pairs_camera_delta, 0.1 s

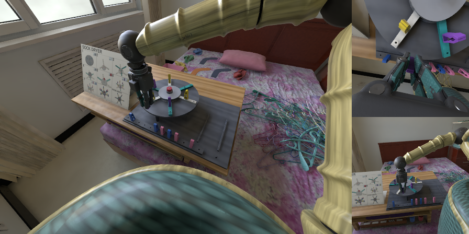R -134 -69 543, -1 65 76, 85 41 -34, 13. Camera 525, 0 -65 -76

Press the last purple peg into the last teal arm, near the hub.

position x=+37 y=-46 z=+9 rotation rx=-0.2 ry=+4.2 rz=+4.1 grip=-13
